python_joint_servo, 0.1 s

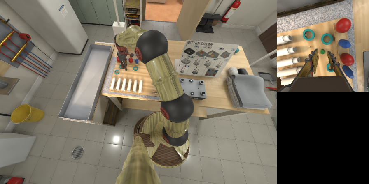R joints -32 29 24 74 0 53 -44, 603 358 67, 0 0 -100, 97 -24 0, 35. Torso joints 216. Base. Camera 36 200 796, 38 2 -92, 6 -100 0
arm.servo_j([-0.558, 0.501, 0.416, 1.288, -0.001, 0.928, -0.775])
arm.gripper.move(0.035)
torso.move(0.216)
base.move(0.000, 0.000, 0.000)

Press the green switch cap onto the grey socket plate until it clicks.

arm.servo_j([-0.557, 0.503, 0.420, 1.291, -0.001, 0.920, -0.775])
